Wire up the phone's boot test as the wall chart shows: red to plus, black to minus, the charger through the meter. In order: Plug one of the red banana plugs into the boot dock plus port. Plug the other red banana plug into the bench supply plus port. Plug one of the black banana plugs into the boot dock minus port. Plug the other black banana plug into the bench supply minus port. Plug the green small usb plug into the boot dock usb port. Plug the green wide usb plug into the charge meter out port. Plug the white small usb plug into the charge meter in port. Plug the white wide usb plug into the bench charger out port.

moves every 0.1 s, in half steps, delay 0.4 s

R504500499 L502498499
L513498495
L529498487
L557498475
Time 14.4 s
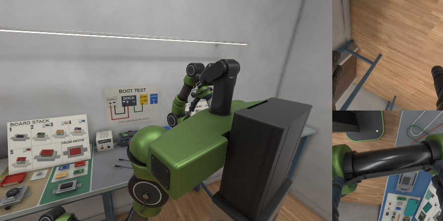C520 R549576443500600501439499579126t500425646i512574647m488574647e520600480 L362727356452588506552533421126t500575645i512426647m488426647e463677347

L581498465
L591498463
L585498465
L563498475
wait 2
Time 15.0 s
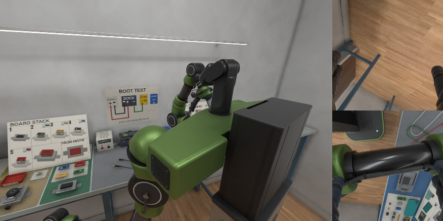C520 R549576443500600501439499579126t500425646i512574647m488574647e520600479 L371727352453588506552533421126t500575645i512426647m488426647e474680344

hold
hold
hold
hold
L502498499
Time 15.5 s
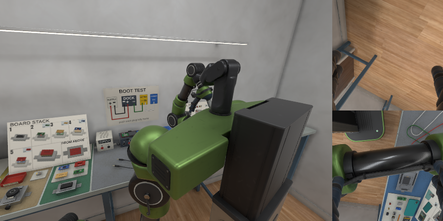C520 R549576443500600501439499579126t500425646i512574647m488574647e520600479 L380727348452588506552533421126t500575645i512426647m488426647e482681342

L503498497
hold
hold
L502498499
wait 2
R502498499
R502496499 L502494499
R502488499e500492500 L502488499e498490501
R502482499e500484500 L500480500e498480501
R504472499e500474500 L500470500e498470501
R504464499e500468500 L500462500e498462501
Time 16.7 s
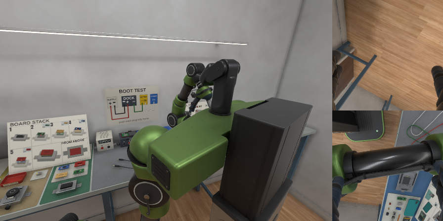C520 R549575443500600501439499579126t500425646i512574647m488574647e520600480 L380726348453588506552533421126t500575645i512426647m488426647e482681342

R504456499e500458500 L502454499e500454500
R502448499e500450500 L502446499e500448500
R502440499e500442500 L502438499e500444500
R502432499e500434500 L502432499e498444501
R504434499e500434500 L502432499e498444501
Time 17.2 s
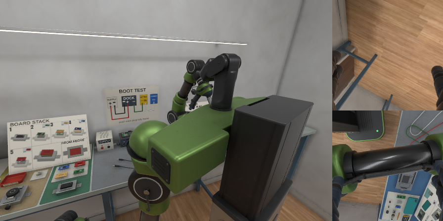C520 R549570443500600501439499579126t500425646i512574647m488574647e520594480 L380721348453588506552533421126t500575645i512426647m488426647e482675342

R503436497e500438500 L502436499e498444501
R504442499e500444500 L502440499e498444501
R502444499e500446500 L502442499e498444501
R502444499e500446500 L502444499e498444501
R502442499e500446500 L502442499e498444501
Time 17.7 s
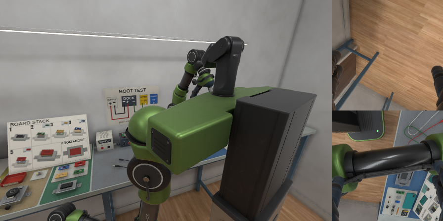C520 R549557443500600501439499579126t500425646i512574647m488574647e520582480 L380708348452588506552533421126t500575645i512426647m488426647e482664342

R504444499e500448500 L502444499e498444501
R504444499e500446500 L502442499e498444501
R504446499e500448500 L502444499e498444501
R502446499e500448500 L502446499e498444501
R502444499e500446500 L502442499e498444501
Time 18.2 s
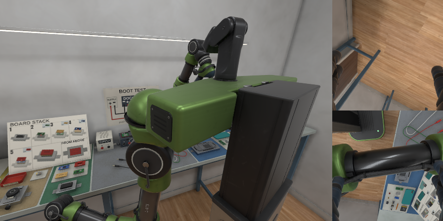C520 R549546443500600501439499579126t500425646i512574647m488574647e520570480 L380697348453588506552533421126t500575645i512426647m488426647e482653342

R502444499e500446500 L502444499e498444501
R503444497e500446500 L502442499e498444501
R503446497e500448500 L502444499e498444501
R504446499e500448500 L502444499e498444501
R504442499e500444500 L502442499e498444501
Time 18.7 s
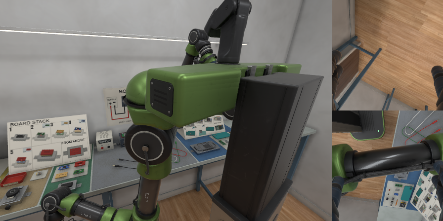C520 R549535443500600501439499579126t500425646i512574647m488574647e520559480 L380686348453588506552533421126t500575645i512426647m488426647e482642342

R504442499e500444500 L502442499e498444501
R504442499e500446500 L502442499e498444501
R502446499e500448500 L501444497e498444501
R502446499e500450500 L501446497e498444501
R502444499e500446500 L502442499e498444501
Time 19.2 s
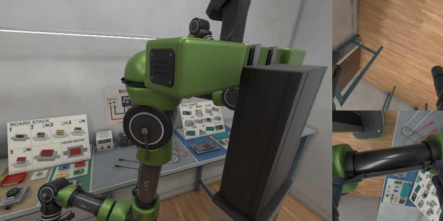C520 R549524443500600501439499579126t500425646i512574647m488574647e520548480 L380674348453588506552533421126t500575645i512426647m488426647e482631342

R504444499e500446500 L502442499e498444501
R504442499e500444500 L502440499e498444501
R504444499e500446500 L502444499e498444501
R504444499e500446500 L502442499e498444501
R504444499e500446500 L502442499e498444501
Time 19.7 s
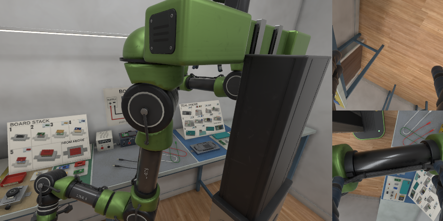C520 R549512443500600501439499579126t500425646i512574647m488574647e520537480 L380663348453588506552533421126t500575645i512426647m488426647e482620342

R504444499e500446500 L502442499e498444501
R504444499e500446500 L502444499e498444501
R504446499e500448500 L502446499e498444501
R503444497e500448500 L502444499e498444501
R503444497e500448500 L502444499e498444501
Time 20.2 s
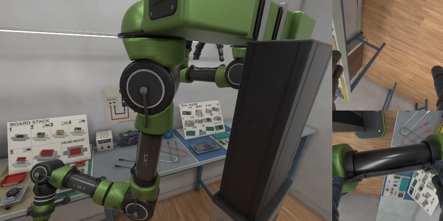C520 R549501443500600501439499579126t500425646i512574647m488574647e520526480 L380652348453588506552533421126t500575645i512426647m488426647e482609342

R502442499e500446500 L502442499e498444501
R502444499e500446500 L502442499e498444501
R504444499e500448500 L502442499e498444501
R504446499e500448500 L502444499e498444501
R504448499e502452499 L502448499e498444501
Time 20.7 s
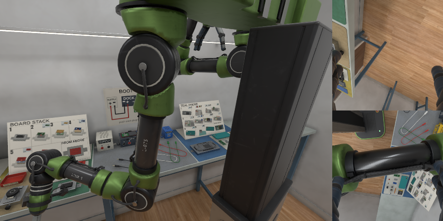C520 R549490443500600501439499579126t500425646i512574647m488574647e520515480 L380641348453588506552533421126t500575645i512426647m488426647e482597342

R504454499e502458499 L502454499e500444500
R504462499e502466499 L502460499e500450500
R504470499 L502468499e500462500
R504480499 L502478499e500476500
hold
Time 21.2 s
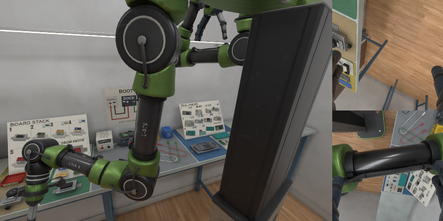C520 R549480443500600501439499579126t500425646i512574647m488574647e520504480 L380631348453588506552533421126t500575645i512426647m488426647e482586342

hold
hold
hold
hold
hold
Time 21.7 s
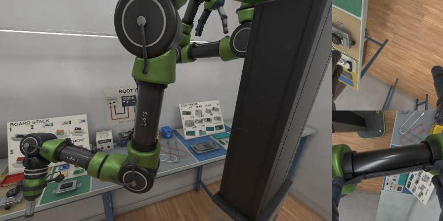C520 R549476443500600501439499579126t500425646i512574647m488574647e520500480 L380627348453588506552533421126t500575645i512426647m488426647e482581342

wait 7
R504500499 L511496507499502498500t500491500i500509500m500509500
R502502499497500499500 L521494518499506496500t500488500i500512500m500512500
R502508499497500497500 L542492540499512492500t500489500i500511500m500511500
R501512502494500496500 L560490561499518490500t500489499i500511499m500511499
R501516502494500494500 L578488581497524486500t500489500i500511500m500511500
R501518504491500493500 L587486590495528485500t500489500i500511500m500511500
R501520502488500491500 L593486594495532487500t500488500i500512500m500512500
R501522502488500491500 L594486596497536492500t500488497i500512496m500512496
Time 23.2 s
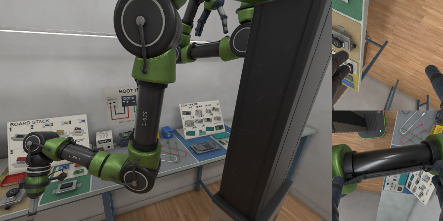C520 R549476443501600500439501579126t500425646i512574647m488574647e520502479 L384626352455589507550531419108t500563646i512438647m488438647e485581342

R501524502488500491500 L594486596499540496500t500489493i500512492m500512492
R501524502488500491500 L594486596501542502500t500487486i500513485m500513485
R500524500488500491500 L596486595501544504500t500488487i500511488m500511488
R500522500490500491500 L596488595501544504500t500489491i500510492m500510492
R500522500490500491500 L594488596501544504500t500490496i500510497m500510497
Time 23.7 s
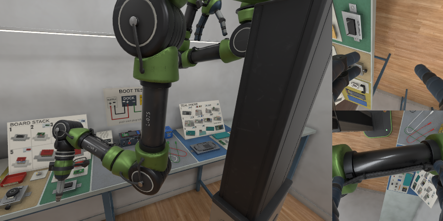C520 R549480444507600493439510579126t500425646i512574647m488574647e522511478 L401624371464592512534525410071t500545644i512457645m488457645e492582340

R500524500490500491500 L594488596503542503500t500491498i500510499m500510499
R500524500488500491500 L594490596503542503500t500494499i500506499m500506499
R502524499488500491500 L594494596504542501500t500495500i500505500m500505500
R504524499488500491500 L594498598504542499500t500498499i500502499m500502499
R503524497488500491500 L594502598504542499500t500491495i500507497m500507497
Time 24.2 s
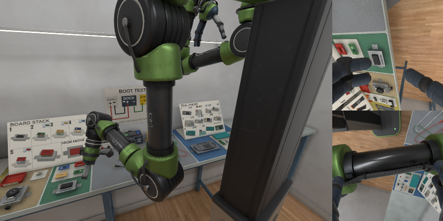C520 R549485444513598485440520578126t500425646i512574647m488574647e523520476 L420621390467592522506525403036t500527630i512474631m488474631e498581334

R503524497488500491500 L593508599503540497500t500497498i500502499m500502499
R501522497488500491500 L589514595501538496500t500491496i500507498m500507498
R501522497488500491500 L578518582500532494500t500500502i500500501m500500501
R503524497490500491500 L565522568497524492500t500495499i500504499m500504499
R502524495490500491500 L543526544497514492500t500505504i500497502m500497502
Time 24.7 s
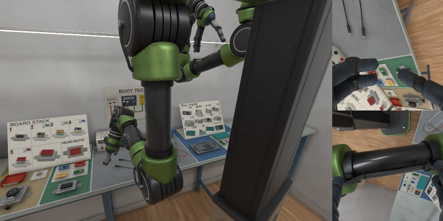C520 R549490444519596477442530576126t500425646i512574647m488574647e526529473 L439621410474591532478526406019t500518627i512482629m488482629e495581333

R504524494490500491500 L526530525495506493500i500497502m500497502
R504522494488500491500 L512532509495500493500
R504522494488500491500 L505532502494496494500
R504522494488500491500 L502530499494496494500t500501500
R504522494488500491500 L500528500494494494500
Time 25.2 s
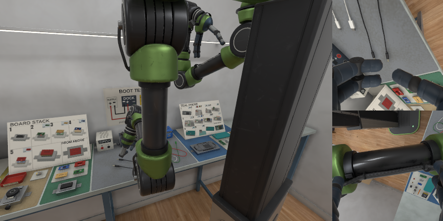C520 R549495444525592470444539573126t500425646i512574647m488574647e529537469 L452625425483592534463526411014t500516628i512484629m488484629e492582339

R504520494491500493500 L500524500494496496500
R504518494491500493500 L500520500496496495500
R502512495 L501516497497498497500
R502508495 L501510497
R501504496499500498500 L501506497
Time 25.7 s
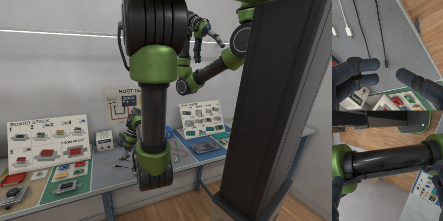C520 R550500443531588463447548570126t500425646i512574647m488574647e532545465 L453632425486595530466524409020t500520630i512482631m488482631e491582342

hold
hold
hold
hold
hold
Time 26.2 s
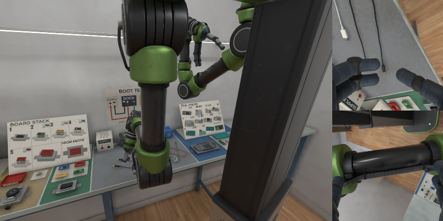C520 R550502442533585460448552568126t500425646i512574647m488574647e534548463 L453634425488595528468523408021t500520630i512482631m488482631e491582343

R503498497
R504498494
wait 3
R501498497
hold
hold
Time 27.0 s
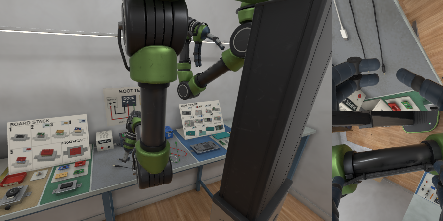C520 R550502442534585460448552568126t500425646i512574647m488574647e533548463 L453634425488595528468523408021t500520630i512482631m488482631e491582343

B501499499
B502498498
hold
B501499499
B501499499
B502498498
B502498498
B503497497
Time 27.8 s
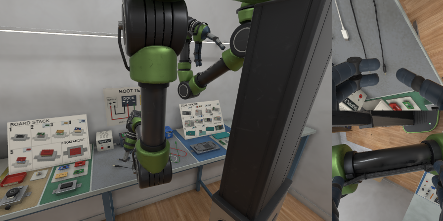C520 R551502443534585460449552568126t500425646i512574647m488574647e534548464 L454635427488595528467522408021t500520630i512482631m488482631e491582344

B504496497
B504496496
B505496495
B505495494
B506494494
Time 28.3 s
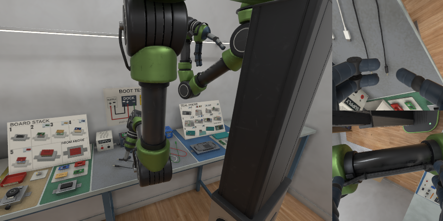C520 R551502444533585460449552569126t500425646i512574647m488574647e535548466 L454634429488595528467523409021t500520630i512482631m488482631e491582347

B506493494
B507493494
B507493494
B507493493
B507493492
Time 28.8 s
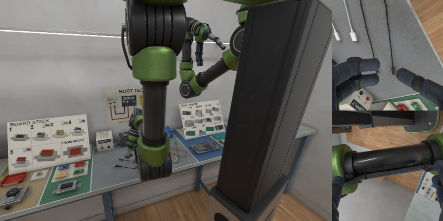C520 R553502448532585459451552570126t500425646i512574647m488574647e538548470 L456634434489595528465523409021t500520630i512482631m488482631e491582352

B508492492
B508492492
B508492492
B508492492
B508492493
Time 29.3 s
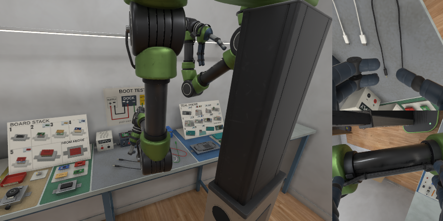C520 R557502453531585458452552571126t500425646i512574647m488574647e542548476 L459634442489595528463523410021t500520630i512482631m488482631e492582358

B508492493
B508493492
B507493492
B507493493
B507493494
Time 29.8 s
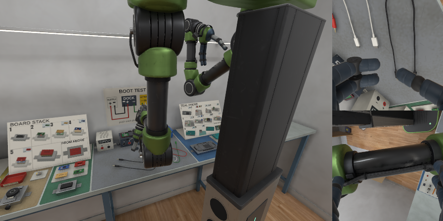C520 R560502459530585457454552572126t500425646i512574647m488574647e546548482 L462634450490595529460523411021t500520630i512482631m488482631e493582366

B507493494
B506494494
B505495494
B504495495
B504495496
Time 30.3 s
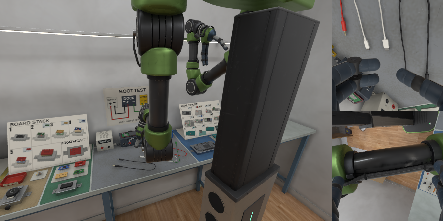C520 R563502464529585457456552573126t500425646i512574647m488574647e549548487 L465634457491595529458523412021t500520630i512482631m488482631e494582372

B504496497
B503497497
B502498497
B502499498
hold
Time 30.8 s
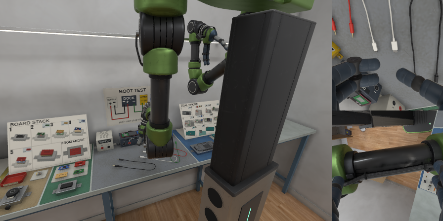C520 R566502467528585456458552574126t500425646i512574647m488574647e552548490 L468634463491595529456523413021t500520630i512482631m488482631e495582377

hold
hold
hold
hold
hold
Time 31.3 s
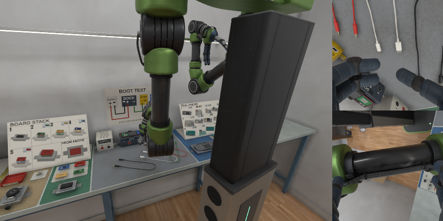C520 R567502468528585456458552574126t500425646i512574647m488574647e553548491 L468634465491595529456522413021t500520630i512482631m488482631e495582378

hold
hold
hold
hold
hold
hold
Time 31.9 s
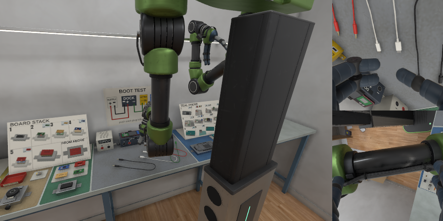C520 R567502468528585456458552574126t500425646i512574647m488574647e553548491 L468634464491595529456523413021t500520630i512482631m488482631e495582378

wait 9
R502488499503500503500
R504474501506504504500
R515460507510510505500
R528452513513518506500
R545450518513528506500
R557452522513538506500
R567464521510542505500
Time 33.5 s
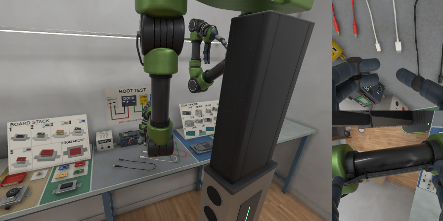C520 R567498469525587458459549577126t500425646i512574647m488574647e553544494 L468634464492595529456523413021t500520630i512482631m488482631e495582378

R571478519507544502500
R574490516503544501500
R573496514502546499500
R573498508500546500500
R573498502500544500500
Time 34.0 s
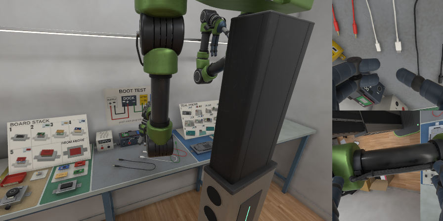C520 R577491473513591460477542588126t500425646i512574647m488574647e567533509 L468634464492595529456523413021t500520630i512482631m488482631e495582378

R573500495500544500500
R572500493500544500500
R571500490499544498500
R571498485499544498500
R569498480499544498500
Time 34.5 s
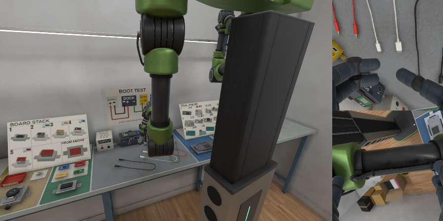C520 R592490476499591458505542591126t500425646i512574647m488574647e593533512 L469634465492595529456523413021t500520630i512482631m488482631e495582378

R568498476502544499500
R564498471502544499500
R559498468502542499500
R547498472500534500500
R532498478499524498500
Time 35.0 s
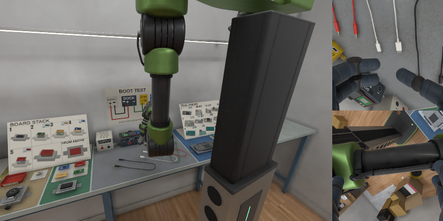C520 R606490473487591460533542585126t500425646i512574647m488574647e619533507 L469634465492595529456523413021t500520630i512482631m488482631e495582378

R518500485
R506500492
hold
R499498496500500500500
hold
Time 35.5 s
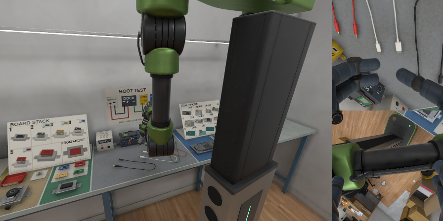C520 R615490469479591465551541575126t500425646i512574647m488574647e635533500 L469634464491595529456523413021t500520630i512482631m488482631e495582378

hold
B503497497
B511488489
B522476478
B531466469
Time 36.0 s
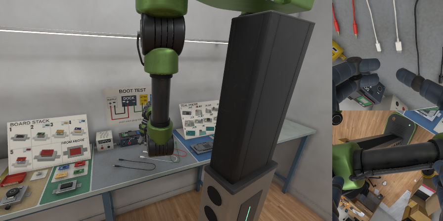C520 R615490469479591464551541575126t500425646i512574647m488574647e635533499 L468634465491595529456522413021t500520630i512482631m488482631e495582378

B535461464
B535462464
B530468470
B520479480
B508491491
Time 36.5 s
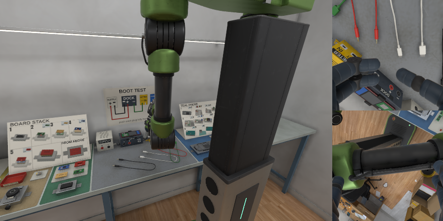C520 R627490479476591467558541571126t500425646i512574647m488574647e650533508 L480634487494595530449523417021t500520630i512482631m488482631e500582399

hold
hold
hold
hold
hold
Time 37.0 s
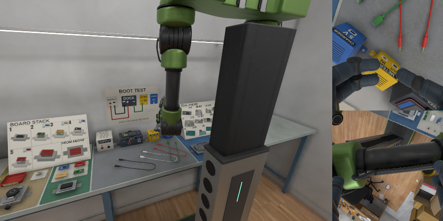C520 R638490488473591468562542567126t500425646i512574647m488574647e662532515 L492634504495595530443522421021t500520630i512482631m488482631e505582414

hold
hold
hold
hold
hold
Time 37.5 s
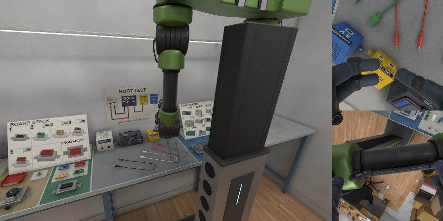C520 R637491488474591468562542567126t500425646i512574647m488574647e661533514 L492635505496595530443522421021t500520630i512482631m488482631e505582415

hold
hold
L501506502498498501500
L499542504487494498500
L496584508473488497500
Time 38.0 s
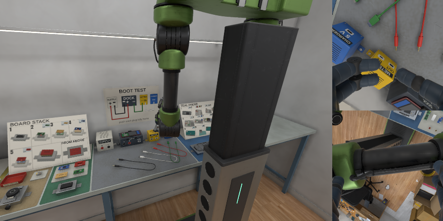C520 R637490487474591468562541567126t500425646i512574647m488574647e661533514 L491634503496595530444523421021t500520630i512482631m488482631e505582415

L494614513462482494500
L495616515457480494500
L497586510466482495500
L499550504478490497500
L499522498489494500500
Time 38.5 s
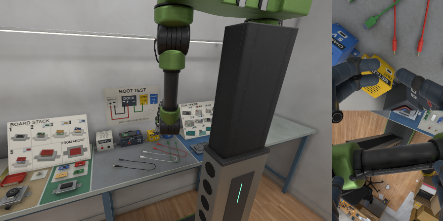C520 R637490487474591468562541567126t500425646i512574647m488574647e661533514 L491645505496598519448514416021t500520630i512482631m488482631e504581423

hold
hold
hold
hold
hold
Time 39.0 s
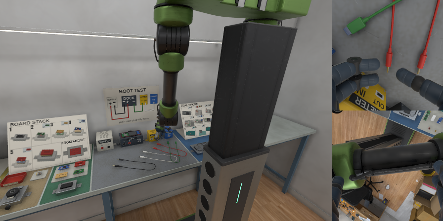C520 R637490488474591468562541567126t500425646i512574647m488574647e662533514 L491657506496600502455500411021t500520630i512482631m488482631e504578437

hold
hold
L499498496
hold
hold
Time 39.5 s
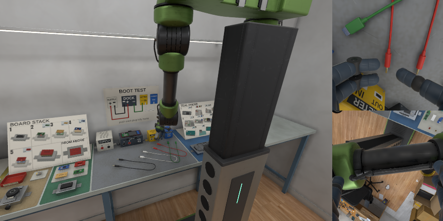C520 R637490487474591468562541567126t500425646i512574647m488574647e661533514 L491657506496600502455500411021t500520630i512482631m488482631e504578437

hold
L497500499
hold
hold
L499512496498504501500
L499524496496508501500
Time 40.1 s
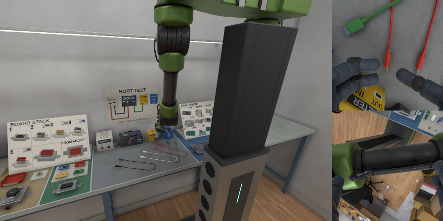C520 R637490487474591468562541567126t500425646i512574647m488574647e661533514 L491657506496600502455501411021t500520630i512482631m488482631e504578437

L499536496494510500500
L499540498494510500500
L499536498
L499530498
hold
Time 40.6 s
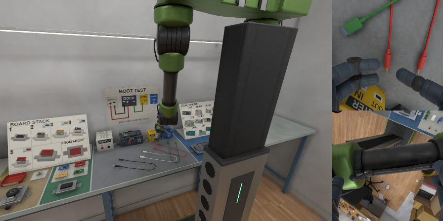C520 R637490487474591468562541567126t500425646i512574647m488574647e662533514 L491659506496600501453499412021t500520630i512482631m488482631e504578439

hold
L499502496500500500500
hold
L499500498
hold
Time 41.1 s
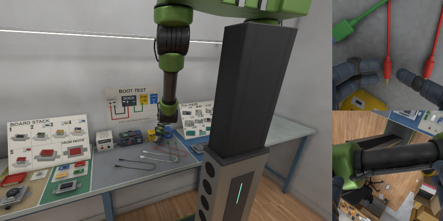C520 R637490487474591468562541567126t500425646i512574647m488574647e662533514 L491665506496600499450497413021t500520630i512482631m488482631e504576442

hold
L499502498
L499506498
L499508498
L499508498
L499508498
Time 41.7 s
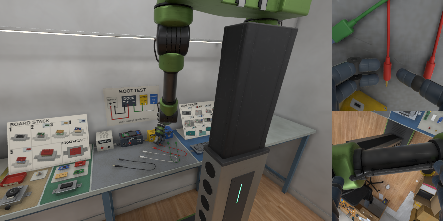C520 R637490487474591468562541567126t500425646i512574647m488574647e661533514 L491666506496600498450497413021t500520630i512482631m488482631e504576443

L499506498
L499506496
L499508496
L499508496
L499498498
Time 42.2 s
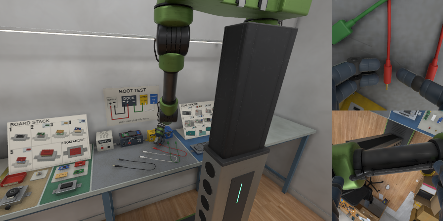C520 R637490487474591468562541567126t500425646i512574647m488574647e661533514 L491667506496600499450497413021t500520630i512482631m488482631e504576444

L499498496
hold
hold
hold
hold
